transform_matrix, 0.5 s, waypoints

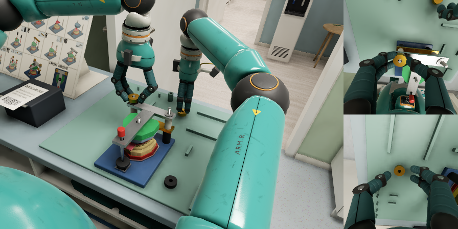R 615 -38 56, -3 -3 -100, -97 -25 4, 41, tips 0 -30 146, 12 29 147, -12 28 147. L 469 51 131, 0 3 -100, 5 -100 -3, 18, tips 0 18 145, 12 -16 146, -12 -18 146. Base. Camera 24 -224 467, 75 29 -60, 41 -91 8
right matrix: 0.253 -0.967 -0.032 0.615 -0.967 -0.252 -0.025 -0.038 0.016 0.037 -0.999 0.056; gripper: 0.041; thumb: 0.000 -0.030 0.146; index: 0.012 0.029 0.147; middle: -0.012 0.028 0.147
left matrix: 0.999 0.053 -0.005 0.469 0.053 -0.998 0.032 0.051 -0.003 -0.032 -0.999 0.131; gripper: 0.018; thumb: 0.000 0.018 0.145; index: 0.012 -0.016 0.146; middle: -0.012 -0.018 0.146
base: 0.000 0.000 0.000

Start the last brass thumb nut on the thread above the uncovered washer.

right matrix: 0.255 -0.966 -0.032 0.615 -0.967 -0.254 -0.025 -0.037 0.016 0.037 -0.999 0.057; thumb: 0.000 -0.029 0.146; middle: -0.012 0.028 0.146
left matrix: 0.814 -0.581 0.016 0.468 -0.581 -0.813 0.022 0.052 0.000 -0.027 -1.000 0.132; gripper: 0.002; thumb: 0.000 -0.012 0.129; index: 0.012 0.006 0.136; middle: -0.012 0.005 0.136
